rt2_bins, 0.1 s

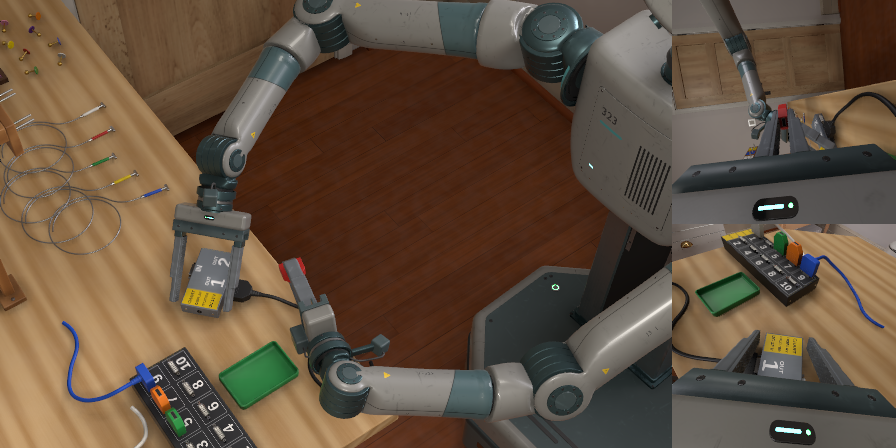R 747 -388 30, 56 45 -70, 62 -78 0, 88. L 626 -269 140, -32 -94 -11, -1 12 -99, 14. Camera 1209 586 1614, -38 -48 -79, -78 63 -1

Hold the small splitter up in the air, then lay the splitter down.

0 128 128 126 128 128 128 80 128 128 128 128 128 128 255
